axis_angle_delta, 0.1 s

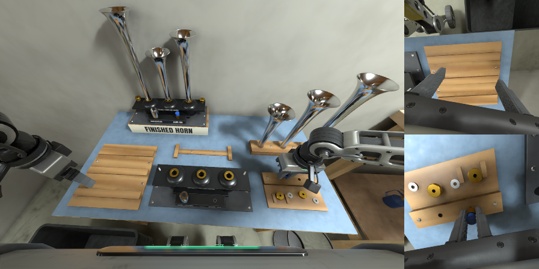R 303 -298 41, 0 0 -100, 6 100 0, 17. L 262 366 138, 0 0 -100, 34 94 0, 98. Base. Head 0 52. Camera 116 0 517, 62 0 -78, 0 -100 0

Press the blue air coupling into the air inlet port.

right position: -0.6 1.7 3.5; gripper: 0.0
left position: 0.0 0.0 0.0
base: 0.0 0.0 0.0
